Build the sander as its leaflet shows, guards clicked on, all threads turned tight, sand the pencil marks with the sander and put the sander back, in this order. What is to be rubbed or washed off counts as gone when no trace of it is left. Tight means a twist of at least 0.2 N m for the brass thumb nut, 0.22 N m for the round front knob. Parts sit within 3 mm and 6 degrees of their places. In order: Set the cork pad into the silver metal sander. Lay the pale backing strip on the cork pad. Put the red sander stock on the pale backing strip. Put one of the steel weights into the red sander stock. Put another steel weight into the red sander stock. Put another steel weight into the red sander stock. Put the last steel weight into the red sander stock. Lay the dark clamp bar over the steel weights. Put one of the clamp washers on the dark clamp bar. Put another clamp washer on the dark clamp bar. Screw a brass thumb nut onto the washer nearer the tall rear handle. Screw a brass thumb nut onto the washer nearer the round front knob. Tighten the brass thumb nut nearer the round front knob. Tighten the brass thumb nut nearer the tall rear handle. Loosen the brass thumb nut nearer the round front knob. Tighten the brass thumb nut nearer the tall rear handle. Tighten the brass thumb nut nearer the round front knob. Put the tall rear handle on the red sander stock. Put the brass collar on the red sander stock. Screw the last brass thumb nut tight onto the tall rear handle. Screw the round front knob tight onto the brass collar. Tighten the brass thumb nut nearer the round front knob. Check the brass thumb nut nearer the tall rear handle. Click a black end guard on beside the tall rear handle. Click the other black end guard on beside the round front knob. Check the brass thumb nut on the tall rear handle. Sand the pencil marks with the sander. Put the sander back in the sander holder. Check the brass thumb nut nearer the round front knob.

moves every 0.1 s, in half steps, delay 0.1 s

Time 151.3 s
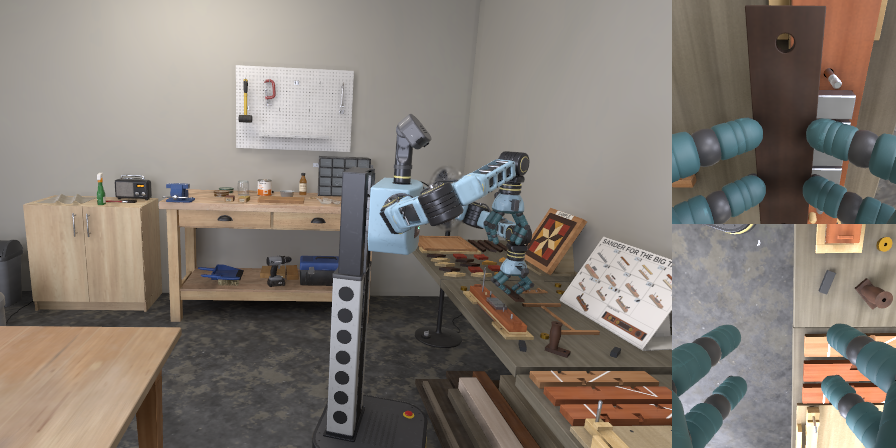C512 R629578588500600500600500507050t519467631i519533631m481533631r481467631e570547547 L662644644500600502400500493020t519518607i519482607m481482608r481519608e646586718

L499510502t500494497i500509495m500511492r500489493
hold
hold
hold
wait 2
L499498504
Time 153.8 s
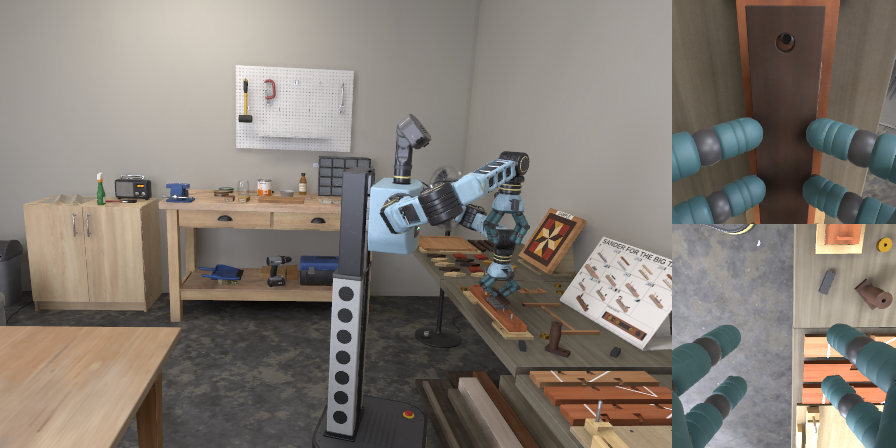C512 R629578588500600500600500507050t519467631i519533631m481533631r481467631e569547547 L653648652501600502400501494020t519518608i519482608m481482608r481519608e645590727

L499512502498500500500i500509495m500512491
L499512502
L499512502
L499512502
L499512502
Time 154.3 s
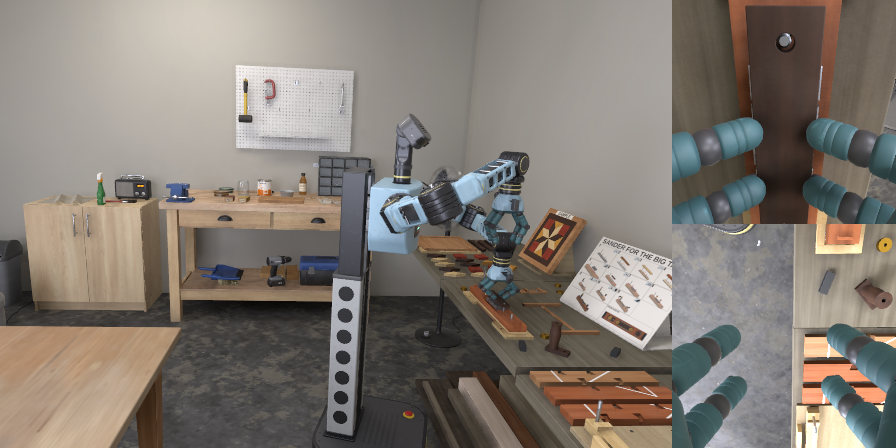C512 R629578588500600500600500507050t519467631i519533631m481533631r481467631e569547547 L653651651501600501400501494020t519519608i519482608m481482608r481519608e645590727

L499512502
L499512502
L499510502
hold
L499498502
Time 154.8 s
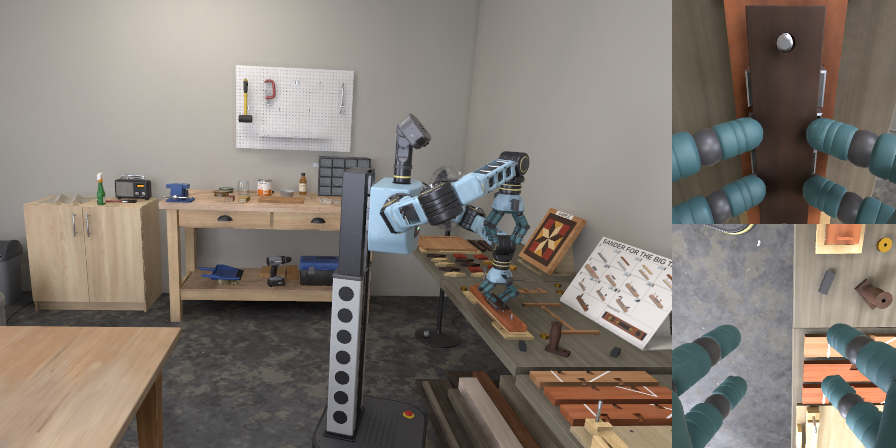C512 R629577588500600500600500507050t519467631i519533631m481533631r481467631e569547547 L653653651501600501400501494020t519518608i519482608m481482608r481519608e645591727

hold
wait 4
L498500500
L498502500
L498506500502500500500
hold
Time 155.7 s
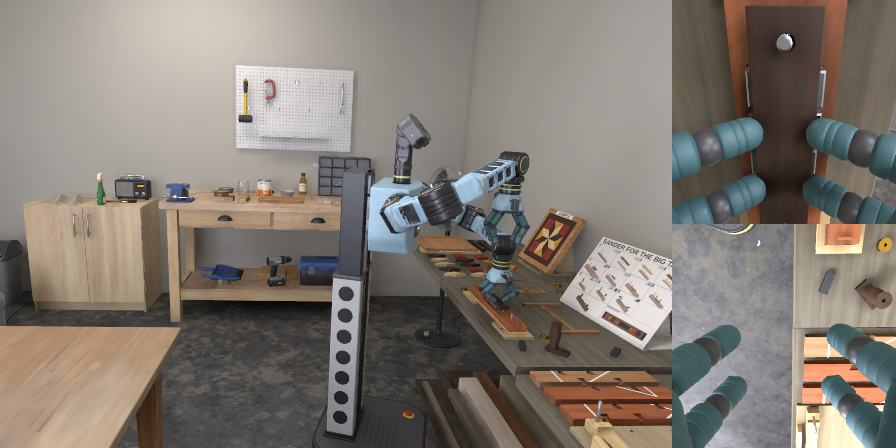C512 R629577588500600500600500507050t519467631i519533631m481533631r481467631e569547547 L653653651501600501400501494020t519518608i519482608m481482608r481519608e645591727

L499498502500500500500
hold
hold
hold
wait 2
Lt500495498i500507497m500510492r500491494
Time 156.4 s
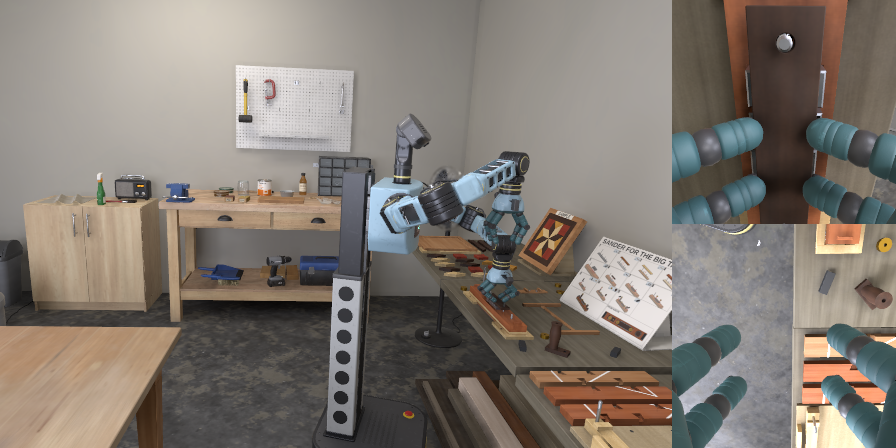C512 R629577588500600500600500507050t519467631i519533631m481533631r481467631e569547547 L653653651501600501400501494020t519519608i519482608m481482608r481519608e645591727

Lt500498499i500503499m500504497r500496498
Lt500501500i500499500m500499500r500501500
Lt500503500i500497500m500497500r500503500
Lt500505500i500495500m500495500r500505500
L499500502t500506502i500493502m500493502r500506502
Lt500505503m500494503r500505503
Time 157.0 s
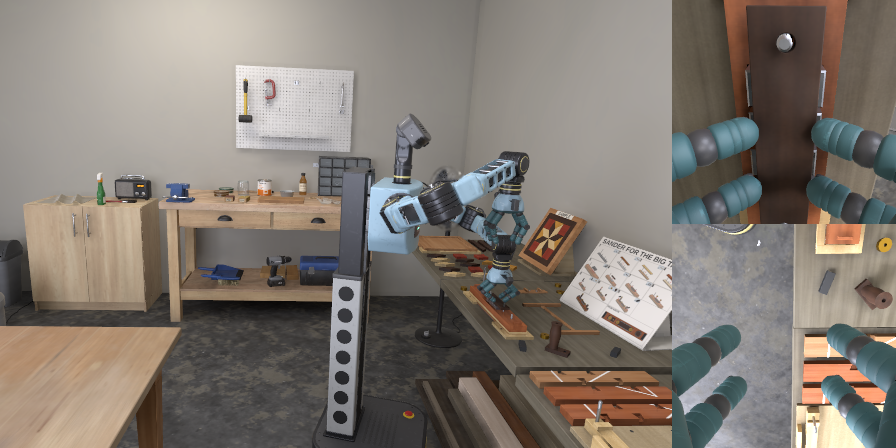C512 R629578588500600500600500507050t519467631i519533631m481533631r481467631e569547547 L653653651501600501400501494029t519523608i519478608m481478608r481522608e645591727

Li500496502
hold
hold
Li500499501r500501500
hold
Lr500501500
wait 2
Lt500502502i500499502m500498502r500501502
Lt500510510i500491510m500490510r500509510
Lt500522518i500477519m500476519r500523519
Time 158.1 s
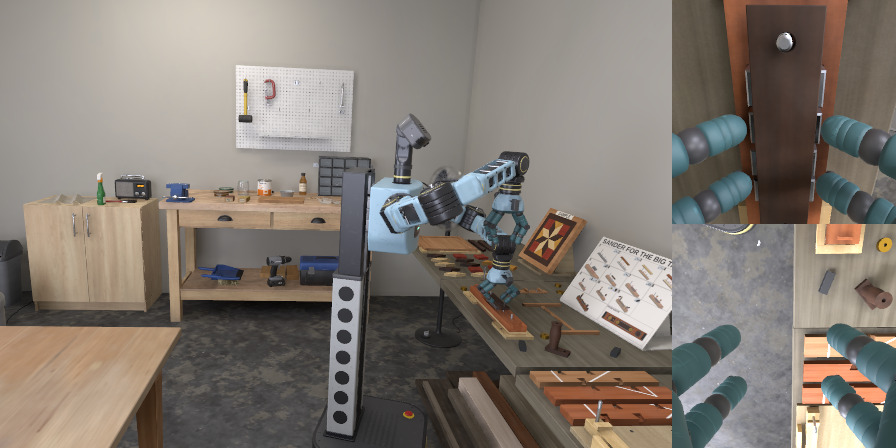C512 R629578588500600500600500507050t519467631i519533631m481533631r481467631e569547547 L653653651501600501400501494041t519529614i519472613m481472613r481528613e645591727

Lt500530518i500468519m500468519r500532519
Lt500529510i500473512m500473512r500527512
Li500479504m500479504r500521504
Lt500509500i500489500m500489500
hold
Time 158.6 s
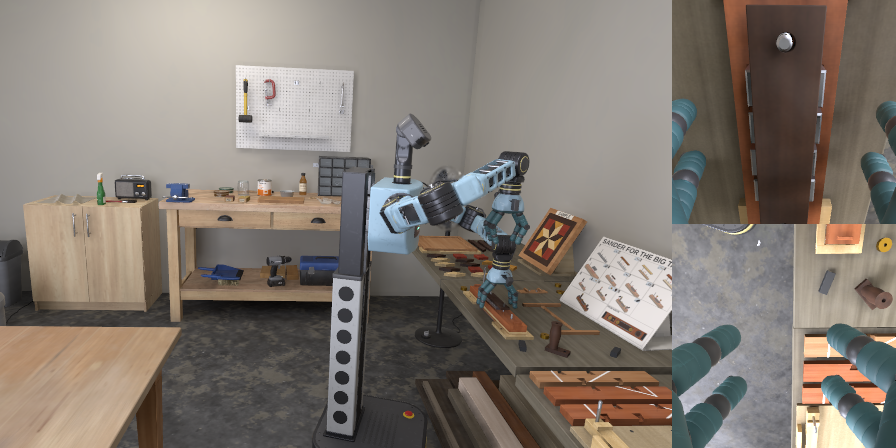C512 R629578588500600500600500507050t519467631i519533631m481533631r481467631e569547547 L653653651501600501400501494111t518565631i519436632m481436632r481564631e645591727

hold
L499470502500504500500t500488500i500511500m500510500r500489500
L500438502500510500500m500512500
L503396505498520500500t500489500i500511500r500489500
L512370516498528500500t500489499i500510499m500510499r500490499
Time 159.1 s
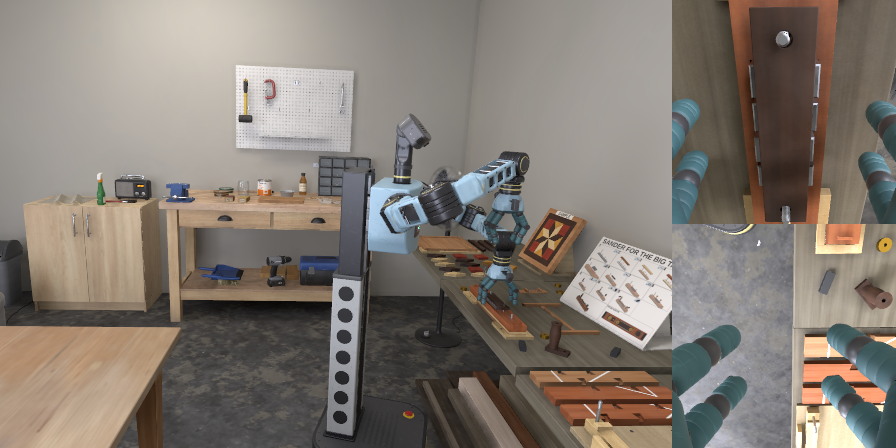C512 R629578588500600500600500507050t519467631i519533631m481533631r481467631e569547547 L653645652501600501400501498093t519554631i519445632m481444632r481555632e646588727

L537368540496540501500t500488500i500510500m500510500r500490500
L565386571496548501500t500488500i500510500m500511500r500489500
L592426599495554503500t500487500i500511500m500511500r500489500e496456583
L609462615495556503500t500489500i500511500m500511500r500489500
L618488625495556503500t500495500i500511500m500511500r500489500
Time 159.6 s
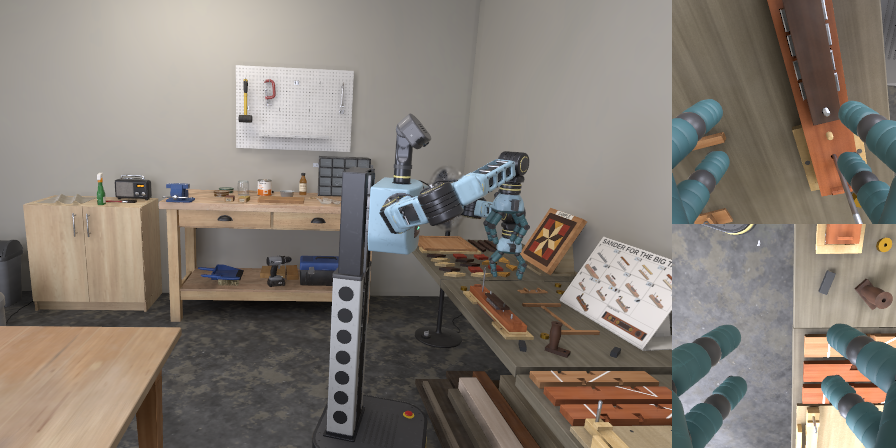C512 R629578588500600500600500507050t519467631i519533631m481533631r481467631e569547547 L666626664500600497404500529061t519536631i519459631m481459631r481541631e646579740

L619502629497558503500i500501500m500501500r500499500
L618510634497564503500t500494499i500507499m500507499r500493499
L612514637497574503500t500498500i500504500m500504500r500496500
L607518642495586505500t500495500i500509499m500510499r500491499
L601524644496598507500t500501500i500502500m500502500r500498500
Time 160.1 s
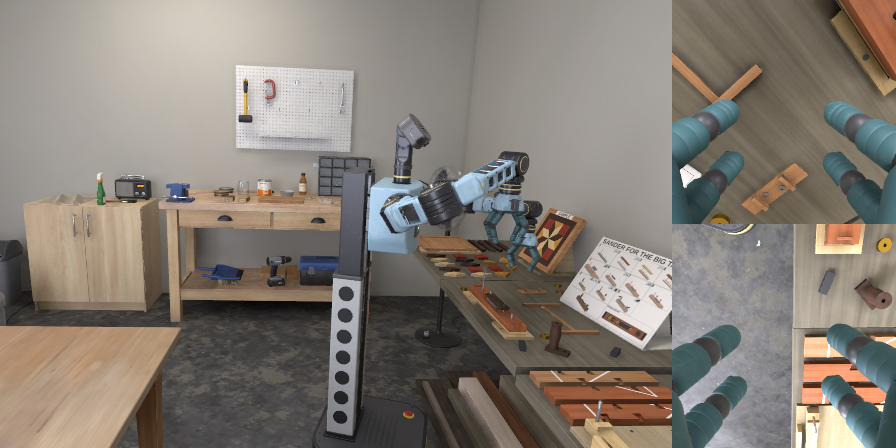C512 R629577588500600500600500507050t519467631i519533631m481533631r481467631e569547547 L690627690495600495428500569047t519531631i519467631m481467631r481532631e643577751

L593534642496606509500t500501500e501496496
L583548636496606509500e511498477
L567570611498590507500m500499500
L547590583497568505500
L527588549500542500500
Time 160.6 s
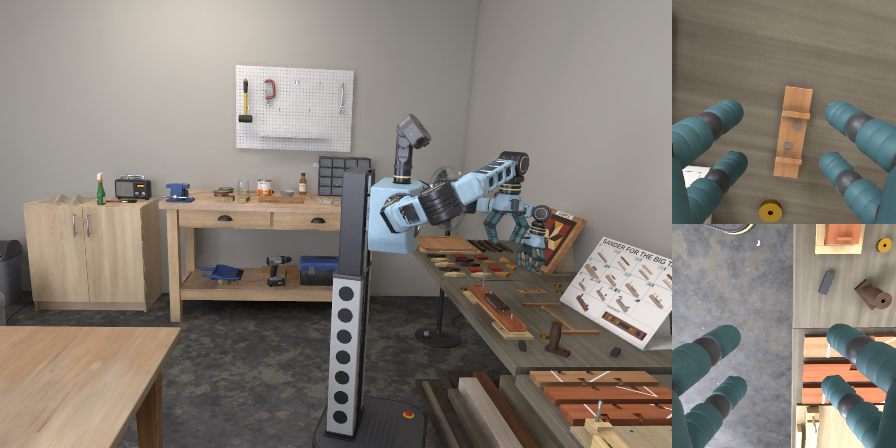C512 R629577588500600500600500507050t519467631i519533631m481533631r481467631e569547547 L706638715485599497484500599047t519532631i519468631m481468631r481532631e644578748

L510574524
L502546510
hold
hold
hold
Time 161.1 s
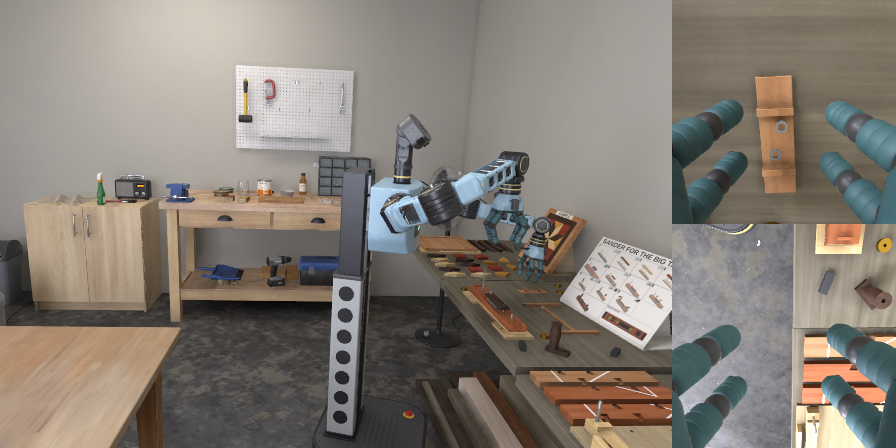C512 R629577588500600500600500507050t519467631i519533631m481533631r481467631e569547547 L707647718485599499493500600047t519532631i519468631m481468631r481532631e644582745

L498500499500500500500
hold
hold
hold
Lm500505501r500495501
hold
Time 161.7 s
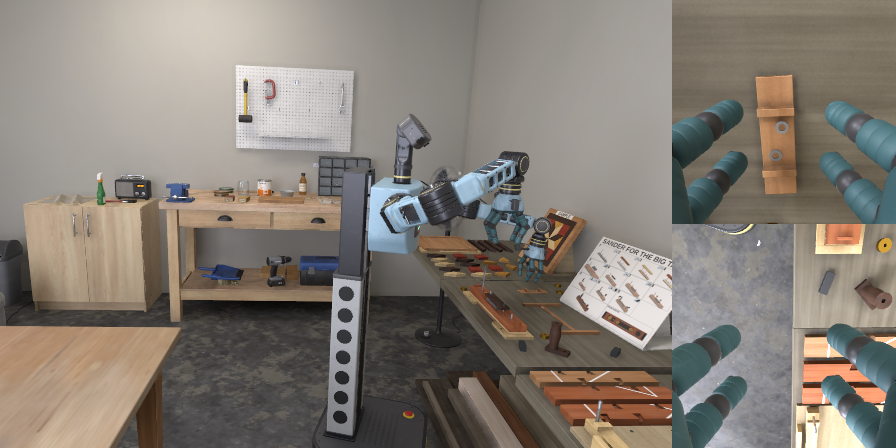C512 R629577588500600500600500507050t519467631i519533631m481533631r481467631e569547547 L707648718485599499493500600047t519532631i519468631m481469631r481531631e644582745

Lm500505501r500495501
Lm500506500r500494500
Lm500506500r500493500
Lm500507500r500493500
Lm500506500r500493500
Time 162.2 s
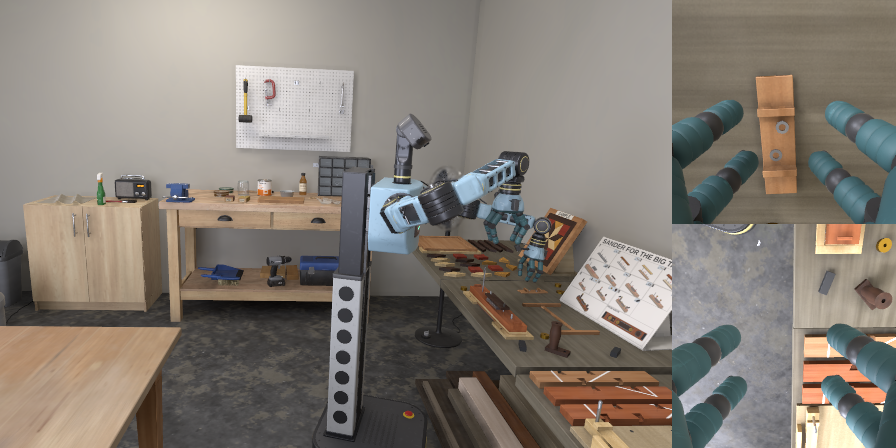C512 R629577588500600500600500507050t519467631i519533631m481533631r481467631e569547547 L707648718485599499493500600047t519532631i519468631m481477632r481522632e644582745

Lm500507499r500493499
Lm500507499r500493499
Lm500507499r500493499
Lm500506499r500493499
Lm500506499r500493499
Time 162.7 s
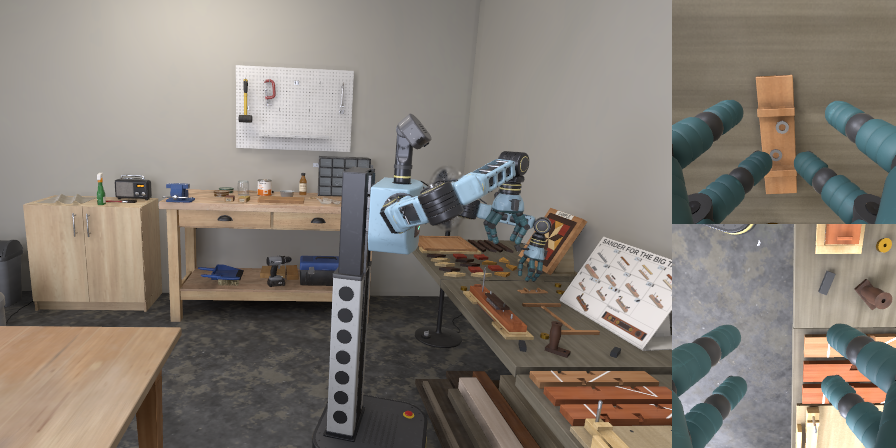C512 R629577588500600500600500507050t519467631i519533631m481533631r481467631e569547547 L707648718485599499493500600047t519532631i519468631m481486631r481513631e644582745

Lm500506499r500493498
Lm500506499r500494498
Lm500506499
hold
L496498499
hold
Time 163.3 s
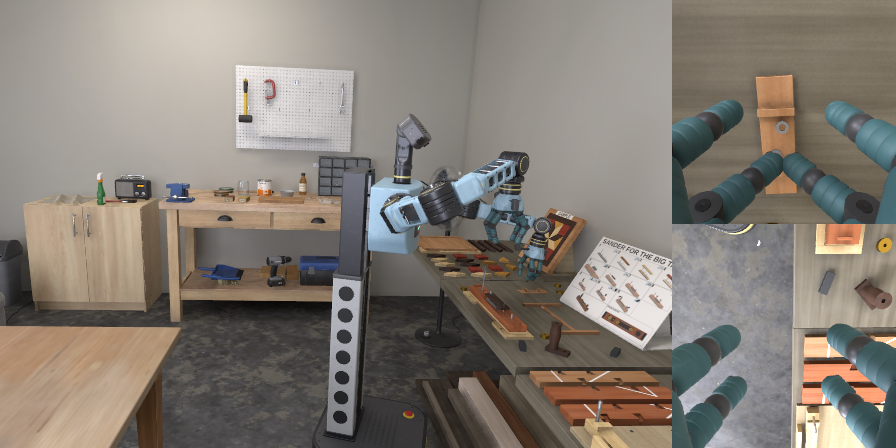C512 R629577588500600500600500507050t519467631i519533631m481533631r481467631e569547547 L707648717485599499493500600047t519532631i519468631m481493630r481507629e644582745

hold
hold
L494520499
L491540498
L491554496
L491550498
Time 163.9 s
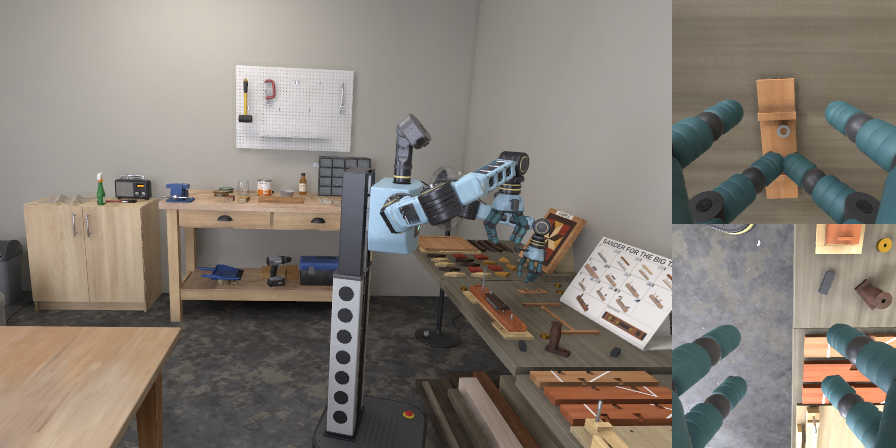C512 R629577588500600500600500507050t519467631i519533631m481533631r481467631e569547547 L707651717485599499493500600047t519532631i519468631m481493630r481507629e644584744

L496534499500500500500
L496518501
hold
hold
hold
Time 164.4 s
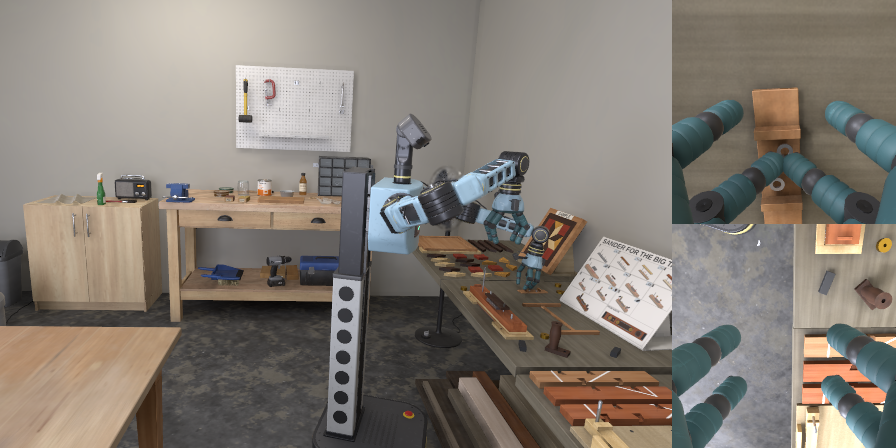C512 R629577588500600500600500507050t519467631i519533631m481533631r481467631e569547547 L706657717485599499493500600047t519532631i519468631m481493630r481507629e644586743

hold
L498502500
L498506500
L498510500
L498512500
L496512501
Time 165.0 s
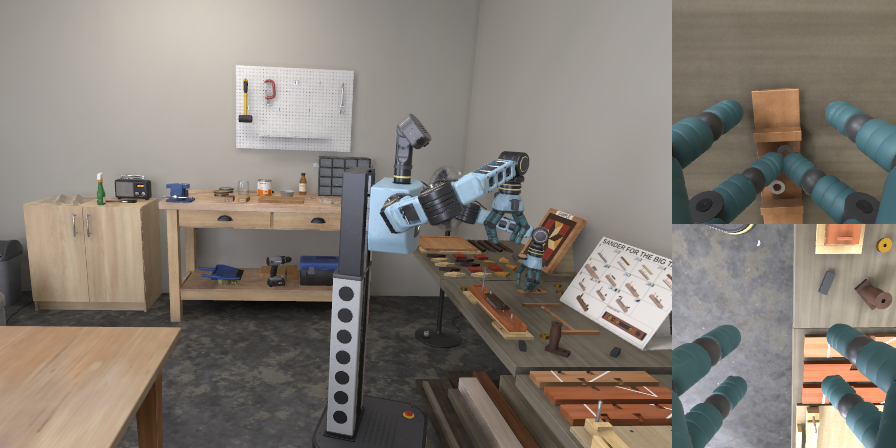C512 R629577588500600500600500507050t519467631i519533631m481533631r481467631e569547547 L706658717485599499493500600047t519532631i519468631m481493630r481507629e644587742

L496510501
hold
L497506503m500504498
L499498502m500505497
Lm500506497r500497499
Lr500496499
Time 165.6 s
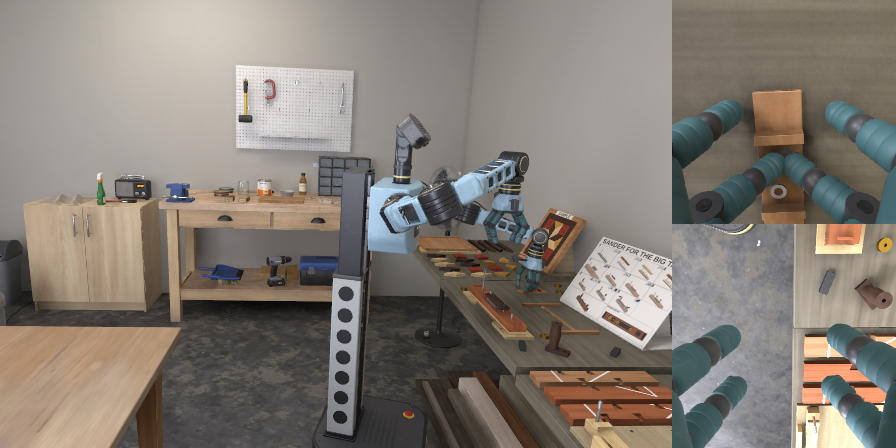C512 R629577588500600500600500507050t519467631i519533631m481533631r481467631e569547547 L706659717485599499493500600047t519532631i519468631m481494629r481507629e644587742

Lm500503499r500497499
L496498501m500502499
Lm500502500r500498499
L497502503
L497504503m500502499
L497506503m500502499
Lm500504498
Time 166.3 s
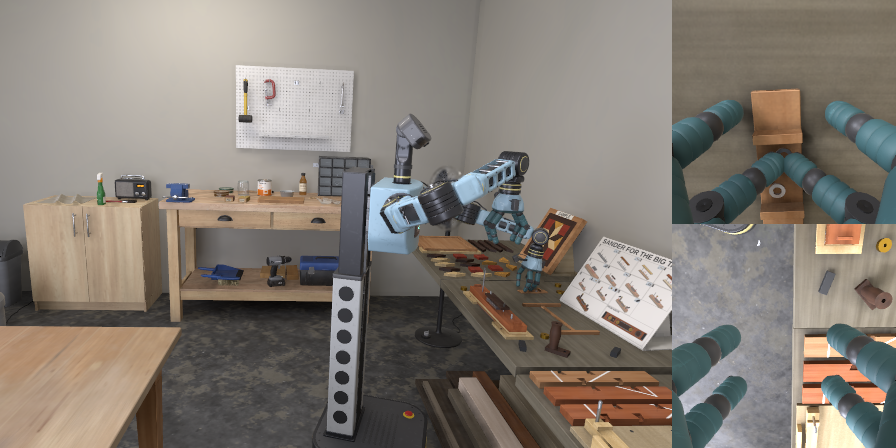C512 R629577588500600500600500507050t519467631i519533631m481533631r481467631e569547547 L706659717485599499493500600047t519532631i519468631m481494630r481507629e644587742

L497506503m500505498
L498500500m500507498r500495499
Lm500508497r500493499
Lm500509497r500491498
Lm500504499r500493498
L496500501m500502499r500492497
Lm500502499r500496498
Lm500502499r500498499
L496502501m500502499
hold
